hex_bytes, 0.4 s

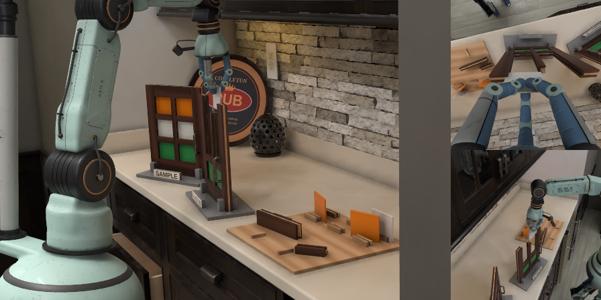R -43 276 2005, 4 100 7, 27 -8 96, 3, tips 0 -9 146, 7 3 147, -10 5 147. Base. Camera 615, -1 22 98, 100 5 0

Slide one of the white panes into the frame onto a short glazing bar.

8067F48897F4827802FFF8008008007F48087F6800800800800800800
